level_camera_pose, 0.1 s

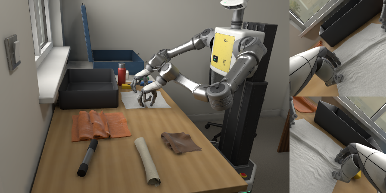R -9 535 1489, -2 100 -1, -97 -2 -23, 34, tips 15 27 133, 26 77 136, 7 77 135, -11 44 71. L 40 535 1261, -2 100 0, 98 2 21, 34, tips 15 -28 133, 26 -78 136, 7 -77 135, -11 -43 71. Base. Camera 551, 2 36 93, 100 -5 0
R498634622498600499403498477034t500500500i500500500m500500500r500500500 L510634565498600500598502521034t500500500i500500500m500500500r500500500 B500500500

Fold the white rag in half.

R498635623499600500403499477038t499497501i500499500m500500501 L510635565498600499598502520037t499503501i500502500m500501500
